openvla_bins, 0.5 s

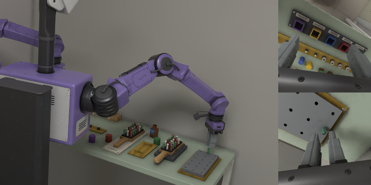R 330 239 1890, -10 94 31, -23 -33 92, 19. L -404 -21 1924, -10 95 31, -98 -15 13, 94. Base. Camera 847, 10 -95 -31

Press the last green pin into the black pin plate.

127 139 132 128 128 128 51 128 128 128 128 128 128 255 128 128 128
